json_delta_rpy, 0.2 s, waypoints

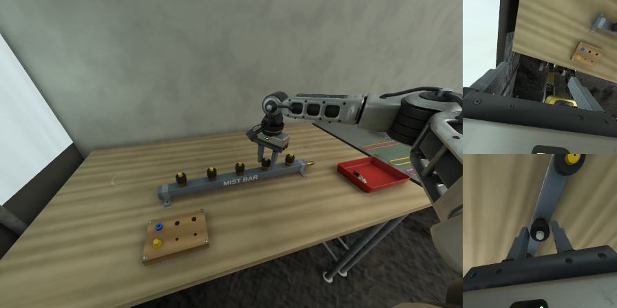R 499 -304 74, 0 0 -100, 89 46 0, 40. L 380 300 373, 0 0 -100, 0 -100 0, 110. Base. Head -20 34. Camera 123 -30 415, 77 -28 -57, -34 -94 0

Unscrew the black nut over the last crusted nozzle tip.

{"right": {"position": {"x": 0.0, "y": -0.4, "z": -0.3}, "rotation": {"roll": 0.0, "pitch": 0.0, "yaw": -28.4}}, "left": {"position": {"x": 0.1, "y": -0.1, "z": 0.1}}}
